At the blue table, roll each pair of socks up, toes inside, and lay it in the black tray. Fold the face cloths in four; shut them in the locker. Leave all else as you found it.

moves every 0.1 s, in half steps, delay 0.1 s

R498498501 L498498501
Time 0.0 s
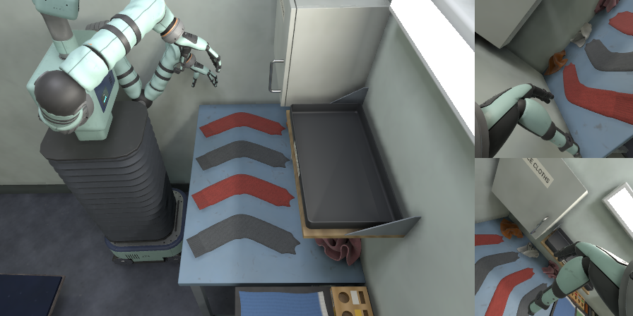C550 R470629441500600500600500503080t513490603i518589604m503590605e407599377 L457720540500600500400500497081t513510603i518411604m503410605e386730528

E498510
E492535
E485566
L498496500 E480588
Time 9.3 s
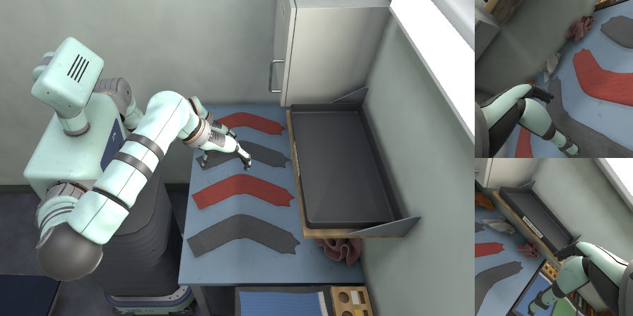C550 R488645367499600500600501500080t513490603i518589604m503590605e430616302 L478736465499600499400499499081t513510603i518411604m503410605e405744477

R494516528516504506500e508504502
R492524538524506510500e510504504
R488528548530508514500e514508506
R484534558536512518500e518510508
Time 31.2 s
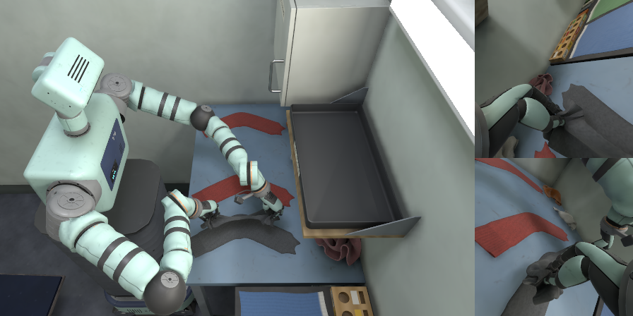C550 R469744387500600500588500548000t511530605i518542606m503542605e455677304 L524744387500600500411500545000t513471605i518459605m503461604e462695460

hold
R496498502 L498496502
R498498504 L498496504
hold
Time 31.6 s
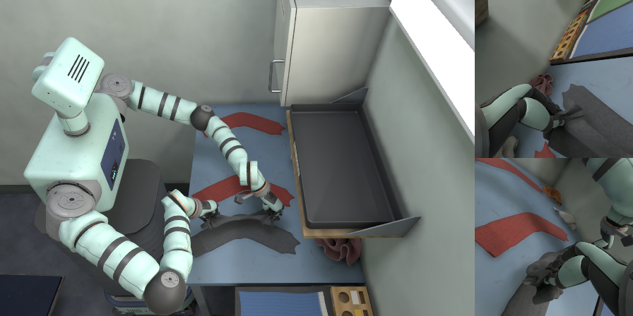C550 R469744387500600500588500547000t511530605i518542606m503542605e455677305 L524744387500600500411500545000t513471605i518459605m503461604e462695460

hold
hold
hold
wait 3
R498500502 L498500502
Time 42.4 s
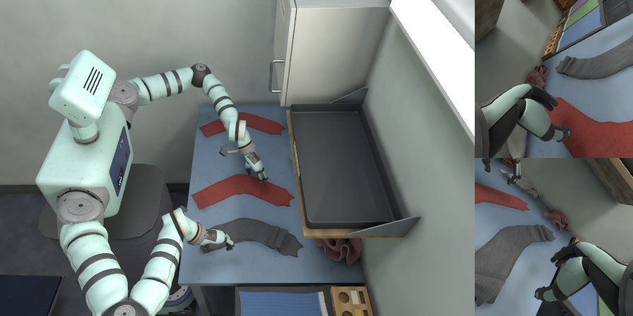C550 R478736356500600500600500504053t513507604i518572605m503572605e439668285 L510743428500600500427500569043t513488605i517433605m503433605e457683507

hold
R526504512500508500500t500502500i500498500m500498500
R554510522500514500500t500508500i500496500
R564512526500516500500t500502500i500498500
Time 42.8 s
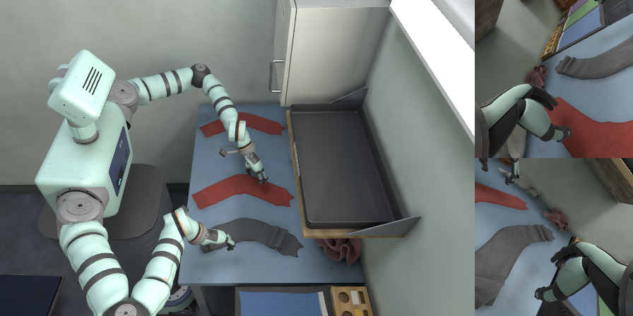C550 R480737357500600500600500501052t513507604i518572605m503572605e441669287 L510743427500600500427500569043t513488605i517433605m503433605e457684507

R564510524500518498500t500508500i500495500m500497500
R562510524500518498500t500498500i500501500m500499500
R562510524500518498500i500501500
R562512524500518498500
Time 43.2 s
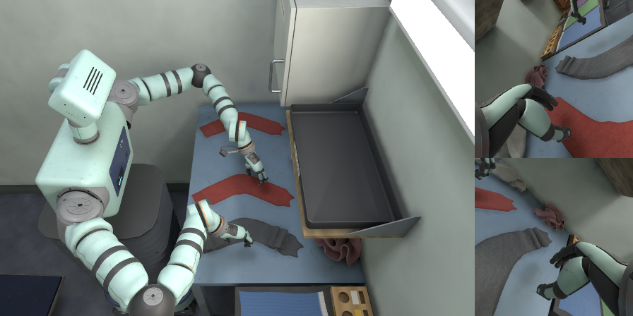C550 R495740362499600500599501488043t513513605i518568605m504569605e451673296 L510744428500600500427500569043t513488605i517433605m503433605e457684507

R564512524500518498500
R564512524500518498500e536512552
R562510522500518498500
R562510524500518498500
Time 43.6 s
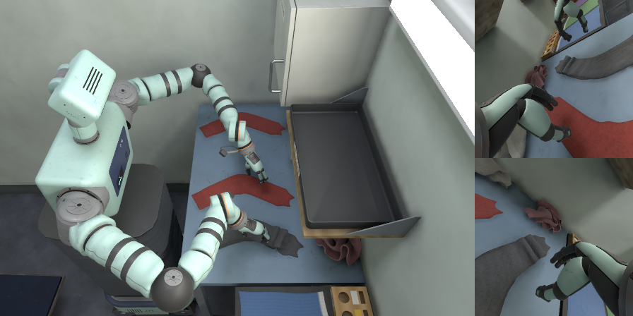C550 R509743367499600500597501475047t513509605i518570605m504569605e460676307 L510744428500600500427500569043t513488605i517433605m503433605e457684507

R564510524500516498500
R564510524500516498500
R558510522500516498500
R534506512500510498500
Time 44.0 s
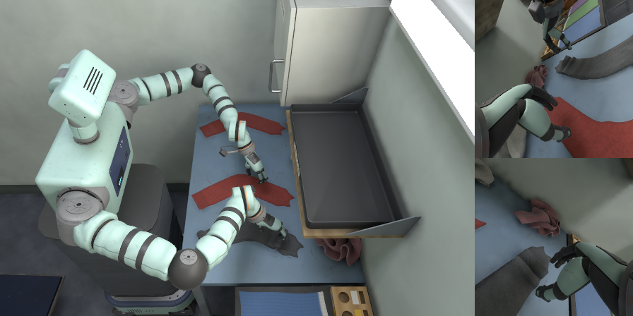C550 R524746373499600500593501462047t513509605i518570605m504570605e466680319 L510744428500600500427500569043t513488605i517433605m503433605e457684507

hold
R498496500
hold
L498496500
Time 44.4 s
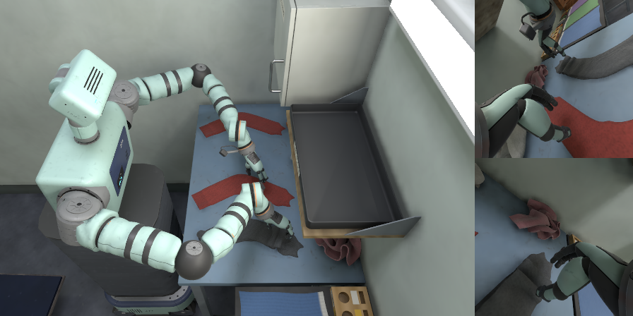C550 R528747374499600500591500458047t513509605i518570605m504570605e467682324 L510744428500600500427500569043t513488605i517433605m503433605e457684507

R500496500e504500500 L498494500e504502500
R500494500e506504498 Le506506502
R498494498e506510494 Le506512504
Re508512492 Le508512504
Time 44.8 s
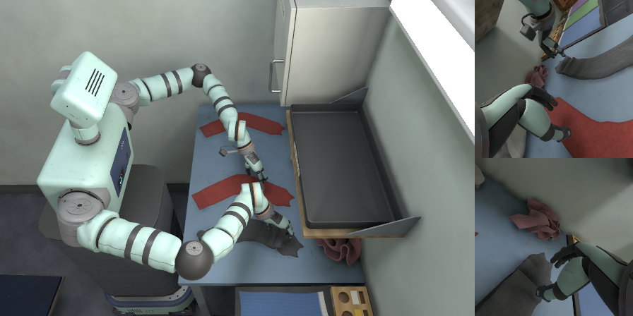C550 R528747374500600500591500458047t513509605i518570605m503570605e468682323 L510743428500600500427500569043t513488605i517433605m503433605e458684507

Re510518492 Le510516506
Re512520492 Le512520506
Re512520492 Le512520506
R498496500e514520492 Le512520506
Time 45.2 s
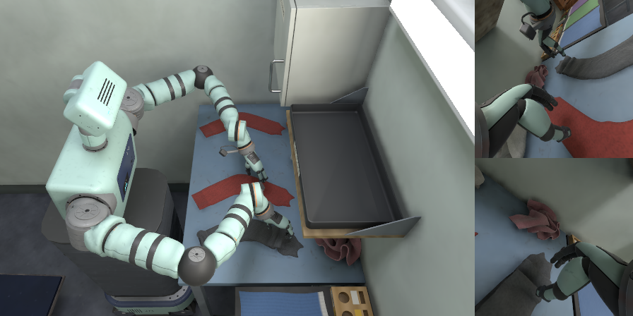C550 R528747374500600500591500458047t513509605i518570605m503570605e470685321 L510743428500600500427500569043t513488605i517433605m503433605e459687509

Re512518494 Le512518504
Re510518496 L498498500e510516504
R498496500e508514498 Le508514502
R496500500e506512500
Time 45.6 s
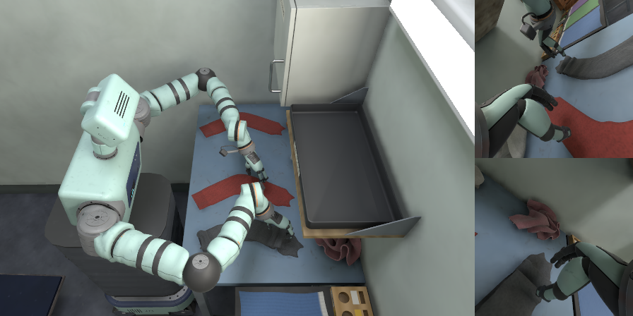C550 R528747374500600500591500458047t513509605i518570605m503570605e472689319 L510743428500600500427500569043t513488605i517433605m503433605e461691511

hold
R498496500
hold
hold
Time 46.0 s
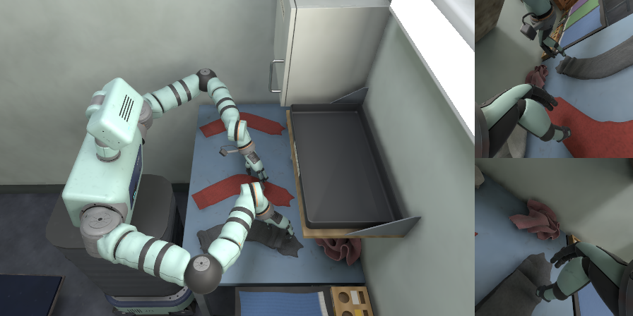C550 R528747374500600500591500458047t513509605i518570605m503570605e472689318 L510743428500600500427500569043t513488605i517433605m503433605e462692511

hold
R512516492502502502500
R524532486504502504500
R526538484504500506500
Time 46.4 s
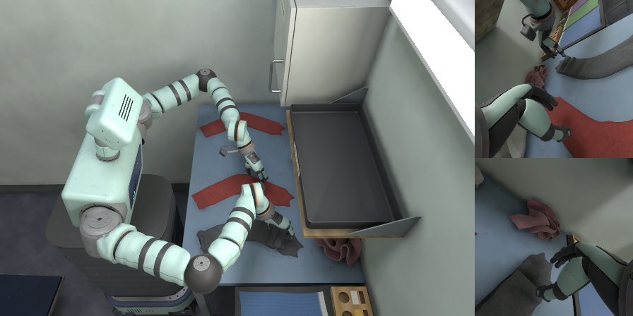C550 R530749374499600500591501457047t513509605i518570605m503570605e473691318 L510743428500600500427500569043t513488605i517433605m503433605e462692511

R524536484502500506500
R514528490
R504518496
R498514500
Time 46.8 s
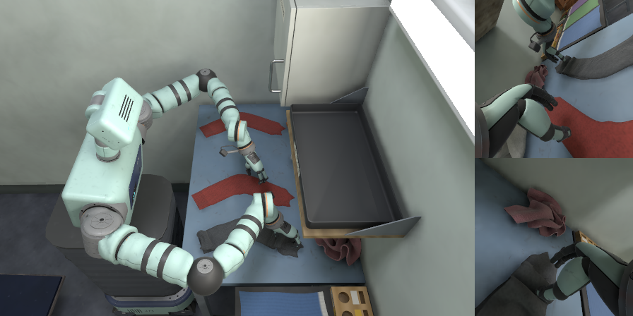C550 R535757371495600502590506457047t513509605i518570605m503570605e473696319 L510743428500600500427500569043t513488605i517433605m503433605e462692511

R498512500
R498512500
R498512500
R500514498
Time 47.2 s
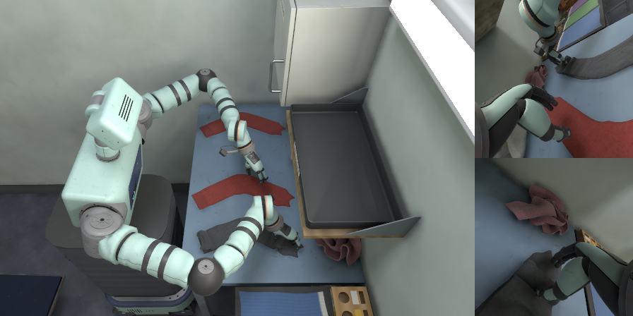C550 R535760371495600502590505457047t513509605i518570605m504570605e473698320 L510743428500600500427500569043t513488605i517433605m503433605e462692511

R498512498
R498506500
hold
hold
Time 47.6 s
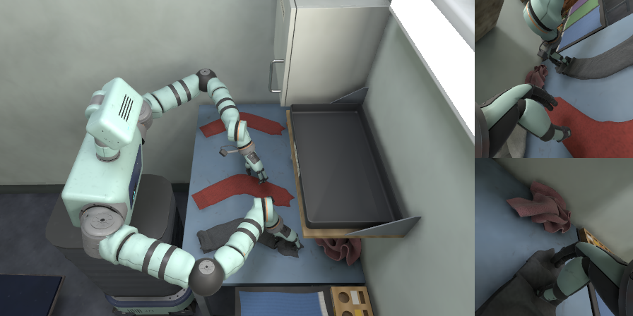C550 R535763371495600502590505457047t513509605i518570605m503569605e473700320 L510743428500600500427500569043t513488605i517433605m503433605e462692511

hold
R496500500t500503500i500497500m500497500
R494502500t500505500i500495500m500495500
R492502502
R490502502t500505500i500495500m500495500
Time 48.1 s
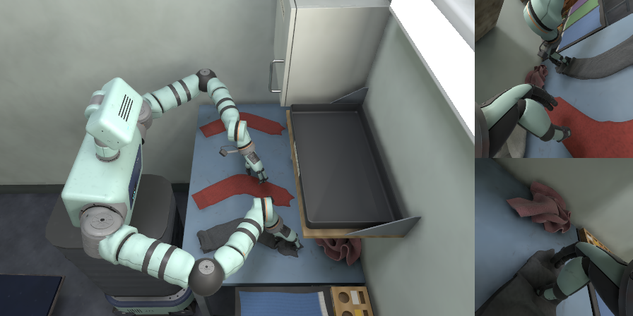C550 R535763371496600502590505457044t513511605i518568605m503567605e473700320 L510743428500600500427500569043t513488605i517433605m503433605e462692511

R492502502t500504500i500495500m500496500
R492502502t500504500i500495500m500496500
R490502502t500504500i500495500m500496500
R490502502t500504500i500495500m500496500
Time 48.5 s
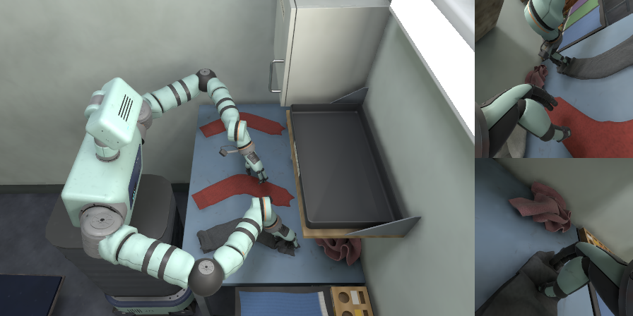C550 R534763371496600502590505457034t513516605i517563605m504562605e473700320 L510743428500600500427500569043t513488605i517433605m503433605e462692511

R492502502t500504500i500495500m500496500
R492502502t500504500i500495500m500496500
R492502502t500504500i500495500m500496500
R492502502t500504500i500495500m500496500
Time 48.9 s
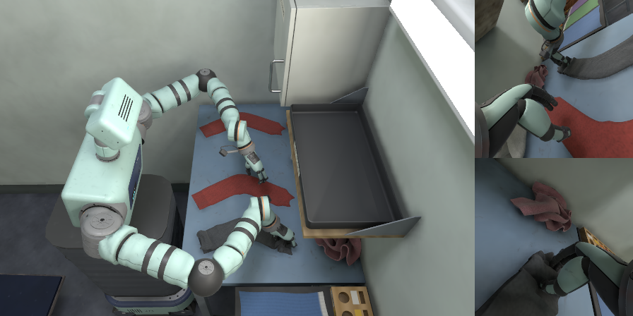C550 R532763372496600502590505457024t513521604i517558605m504558605e473700320 L510743428500600500427500569043t513488605i517433605m503433605e462692511

R490502502t500504500i500495500m500496500
R490502502t500504500i500495500m500496500
R492502502t500503500i500495500m500496500
R492502502t500503500i500495500m500496500
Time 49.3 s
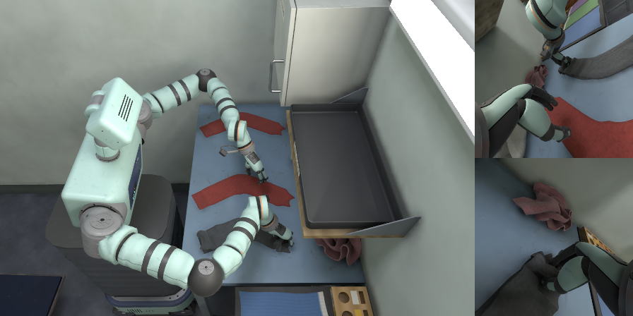C550 R531763373496600502590505457014t513526604i517553605m504553605e473700319 L510743428500600500427500569043t513488605i517433605m503433605e462692511

Rt500503500i500495500m500496500
Rt500503500i500494500m500496500
Rt500503500i500494500m500495500
Rt500504500i500493499m500495500
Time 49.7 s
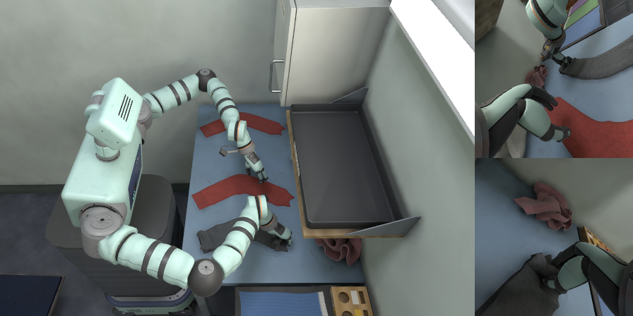C550 R531763373495600502590505457007t513529604i517548606m504549605e473700319 L510743428500600500427500569043t513488605i517433605m503433605e462692511

R496502500t500505500i500492498m500495500
Rt500503500i500496499m500494500
Rt500501499i500497499m500493499
Rm500493499
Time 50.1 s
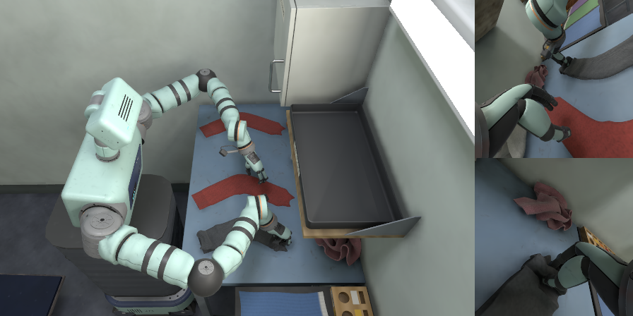C550 R531763373495600502590505457004t513528605i518545606m503546606e473699319 L510743428500600500427500569043t513488605i517433605m503433605e462692511

Rt500512496i499491497m500495497
Rt502527490i498483493m501492495
Rt504538481i497476487m501489492
Rt505540478i497475485m501487492
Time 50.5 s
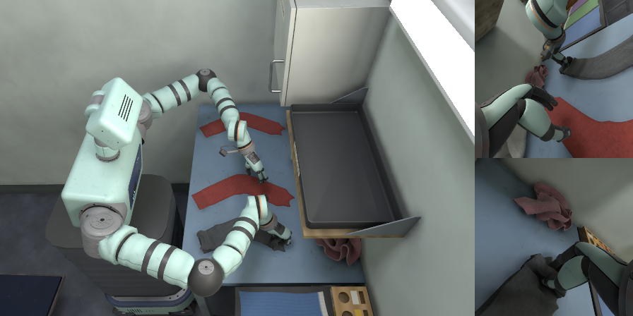C550 R530763373495600502590505457003t513528605i518543606m503543606e473699320 L510743428500600500427500569043t513488605i517433605m503433605e462692511

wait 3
Ri497474485
hold
R498496498500500498500
R498488498498500494500
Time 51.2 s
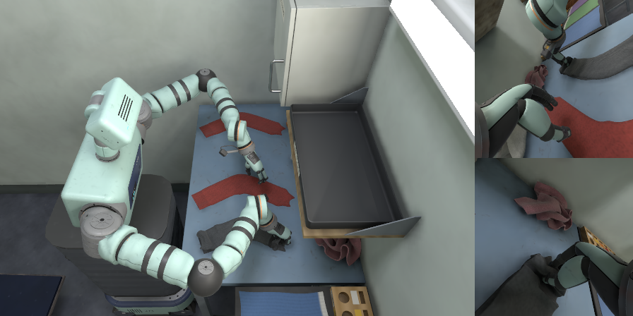C550 R530763373495600502590505457001t513529605i518544606m504543606e473699320 L510743428500600500427500569043t513488605i517433605m503433605e462692511

R498482500496500492500
R498480500496500490500
R496478500496500490500
R496478500496500492500
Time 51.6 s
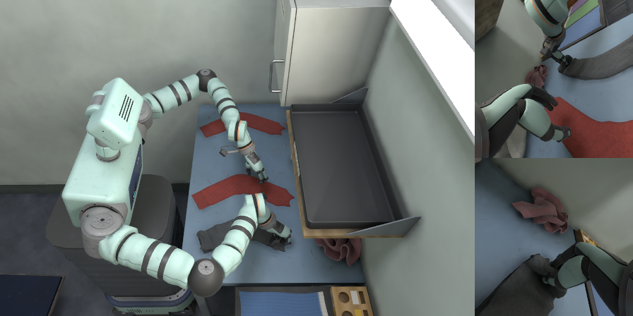C550 R531760373501600500590499457001t513530605i518544606m504543606e473698319 L510743428500600500427500569043t513488605i517433605m503433605e462692511

R494478502494500488500
R492474504492498480500
R490474506490496478500
R488474506488498478500
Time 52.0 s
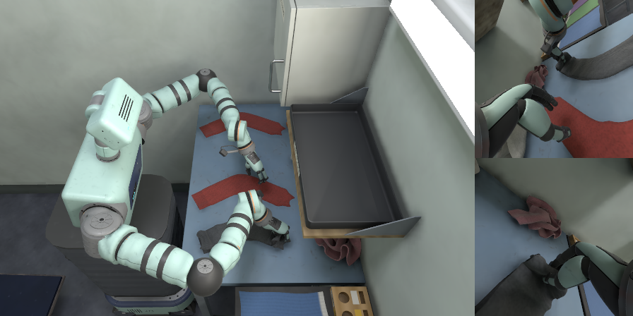C550 R530755373511599496590488458001t513530605i518544606m504543606e473696319 L510743428500600500427500569043t513488605i517433605m503433605e462692511

R488474506488498476500e504490510
R488474506490496476500
R492480504494498484500
hold
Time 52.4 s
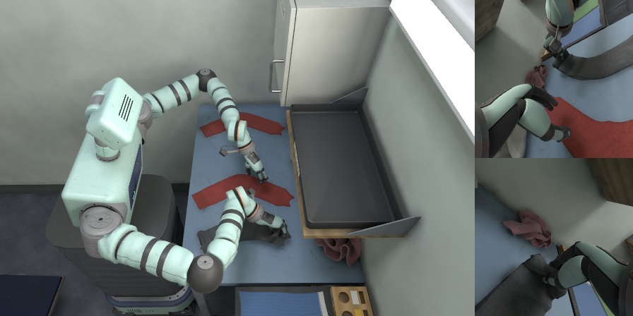C550 R529750374529595488587469462001t514530605i518544606m504544606e473694320 L510743428500600500427500569043t513488605i517433605m503433605e462692511

L498498498
hold
hold
hold
R488500504496500492500
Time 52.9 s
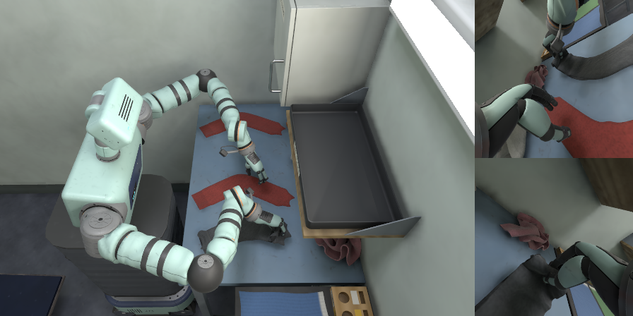C550 R529749374531594487586466462001t514530605i518544606m504544606e473694320 L510744428500600500427500569043t513488605i517433605m503433605e462692511

R480502508492498482500
R480504510490498480500
R480504510490498480500
R478504512492498480500e504532514
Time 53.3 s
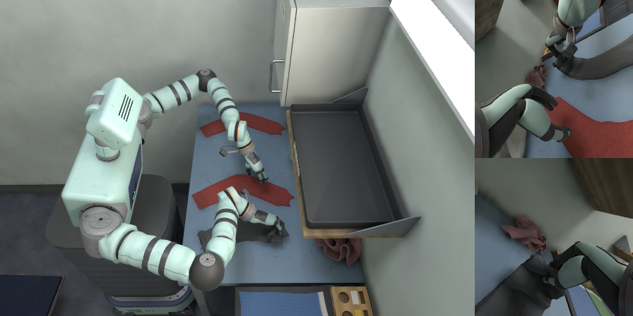C550 R526750376541590483583456465001t514530605i518545606m504544606e474696322 L510744428500600500427500569043t513488605i517433605m503433605e462692511

R478504510492500480500e502546512
R482508508494498484500e498550506
R484512506494498488500e496544504
R484514506494498488500e494540506
